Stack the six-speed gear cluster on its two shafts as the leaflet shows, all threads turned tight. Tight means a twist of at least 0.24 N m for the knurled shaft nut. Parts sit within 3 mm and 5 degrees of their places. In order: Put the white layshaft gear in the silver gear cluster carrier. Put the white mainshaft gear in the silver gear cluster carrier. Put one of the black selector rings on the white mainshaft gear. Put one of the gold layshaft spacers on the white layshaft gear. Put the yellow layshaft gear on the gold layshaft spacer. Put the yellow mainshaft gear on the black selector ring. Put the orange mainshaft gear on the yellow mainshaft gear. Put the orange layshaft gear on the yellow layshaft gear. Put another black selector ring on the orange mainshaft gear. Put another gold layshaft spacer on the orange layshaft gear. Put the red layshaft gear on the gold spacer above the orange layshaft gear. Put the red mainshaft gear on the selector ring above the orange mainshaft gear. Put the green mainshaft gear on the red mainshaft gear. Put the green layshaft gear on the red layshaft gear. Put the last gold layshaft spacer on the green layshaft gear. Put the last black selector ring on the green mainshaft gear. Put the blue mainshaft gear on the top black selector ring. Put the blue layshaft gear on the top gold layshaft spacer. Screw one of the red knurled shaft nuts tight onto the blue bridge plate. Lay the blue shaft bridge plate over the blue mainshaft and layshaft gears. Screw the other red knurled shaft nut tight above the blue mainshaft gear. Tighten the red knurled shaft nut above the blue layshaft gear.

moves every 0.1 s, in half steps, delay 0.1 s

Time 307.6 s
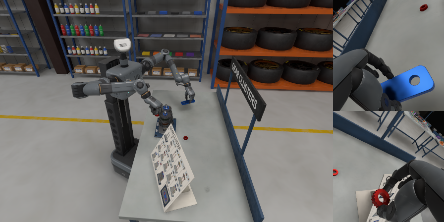C536 R485675491501600499590499456015t518525623i525567624m506545563r486542556e371631491 L553728614500600499443501582028t516486623i526428625m506455564r486457557e493650708

L478452406499460498500
L467452411500460500500
L458452412500462500500
L449452416500464500500
L444454422500464500500
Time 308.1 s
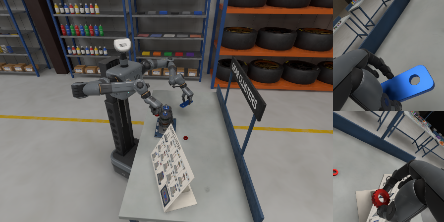C536 R485675491501600499590498456015t518525623i525567624m506545563r486542556e371631491 L545715589500600499417501556028t517486623i526428625m506455564r486457557e505666696

L440454424502462499500
L440456424502462499500
Rt505533487i497467484 L439456423502462499500e540512372
L437456424501462502500e532490368
L439454426501464502500e523460369
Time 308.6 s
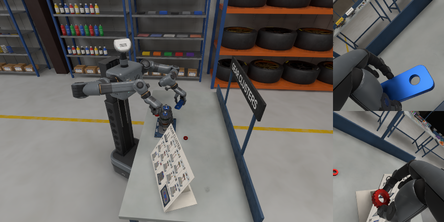C536 R485675491501600499590499456015t517525623i525567624m506545563r486542556e371632491 L528703568501600499403502523028t517486623i526428625m506455564r486457557e517675666

L440454424502464499500e514434373
L442456428502466499500e502420381
L447458434500472500500e493408399
L457464447498482501500e486420428
L467472462498492501500e487452451
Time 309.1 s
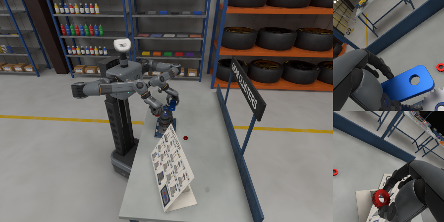C536 R485675490501600499590499456014t516525623i525567624m506545563r486542556e371632491 L512691548502600500400502493028t517486623i526428625m506455564r486457557e520657633

Re498498501 L481484479e491478472
Le496492491
Re500506500 L501500502
hold
hold
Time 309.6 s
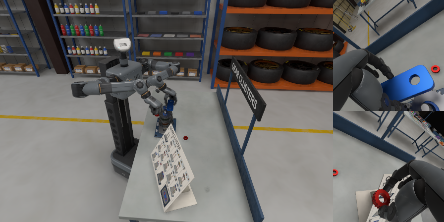C536 R485675491501600499590499456014t516525623i525567624m506545563r486542556e371631491 L509689544501600500400501491028t517486623i526428625m506455564r486457557e518651626

hold
hold
L486498504497500499500e498478501
L473498511496500498500e499464506
L466500513493498497500e498466504
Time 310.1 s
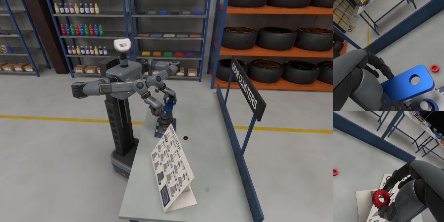C536 R485675491501600499590499456014t516525623i525567624m506545563r486542556e371631491 L507689545502600498400501491028t517486623i526428625m506455564r486457556e518650626

L466502513493498497500e497470502
L473510511e497474502
L481518508e497484499
L491524504498500501500e496486498
L496528501e494478499
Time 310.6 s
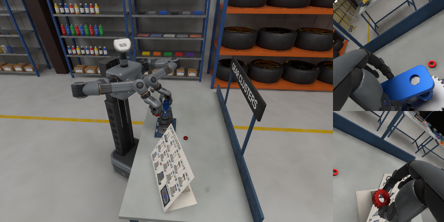C536 R485675491501600499590498456014t516525623i525567624m506545563r486542556e371631491 L500692547503600495401503490028t517486623i526428625m506455564r486457556e517642627

L498530501500500500500e493474497
Rt508533487 L498528501e493474497
L498524501e494484494
L501522502e496490498
L501518502
